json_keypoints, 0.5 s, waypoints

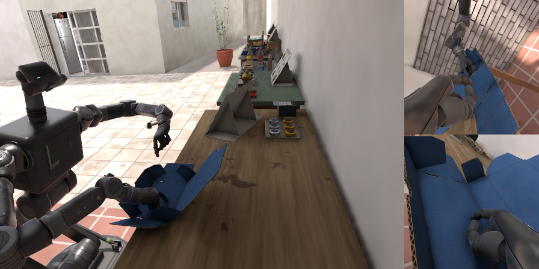R 511 -75 1, 9 10 -99, 71 70 14, 0, tips 32 77 95, 29 110 121, 6 40 64, -10 37 58, -22 37 55. L 468 239 82, 43 -35 -83, 16 94 -32, 0, tips 33 -78 94, 29 -110 122, 5 -40 64, -10 -38 59, -22 -38 54. Base. Camera 910 -784 664, -22 88 -42, 97 21 -8
{"right": {"points": [500.0, -87.7, 119.8, 504.3, -82.4, -0.4, 518.4, -68.5, 2.3], "thumb": [32.5, 77.4, 94.8], "index": [28.6, 109.9, 121.3], "middle": [5.7, 40.0, 64.2], "ring": [-10.1, 37.4, 58.4], "little": [-22.2, 37.3, 54.6]}, "left": {"points": [417.0, 281.0, 181.6, 469.9, 247.9, 78.6, 466.7, 229.2, 85.0], "thumb": [32.9, -78.0, 94.4], "index": [29.2, -110.1, 121.7], "middle": [5.4, -40.2, 64.0], "ring": [-9.8, -38.1, 59.0], "little": [-22.1, -37.7, 54.4]}, "base": [0.0, 0.0, 0.000]}

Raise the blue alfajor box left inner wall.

{"right": {"points": [500.4, -87.1, 104.4, 499.9, -88.9, -16.0, 514.0, -74.7, -14.7], "thumb": [33.0, 77.0, 95.1], "index": [25.6, 78.8, 126.1], "middle": [5.6, 39.6, 64.8], "ring": [-10.2, 37.4, 58.3], "little": [-21.9, 37.4, 54.6]}, "left": {"points": [368.9, 326.6, 122.1, 442.3, 316.3, 27.2, 441.5, 296.7, 30.8], "thumb": [32.3, -78.8, 94.6], "index": [29.2, -110.0, 121.8], "middle": [5.4, -40.2, 63.9], "ring": [-9.7, -37.2, 59.7], "little": [-21.7, -36.9, 54.7]}, "base": [0.0, -0.1, 0.000]}
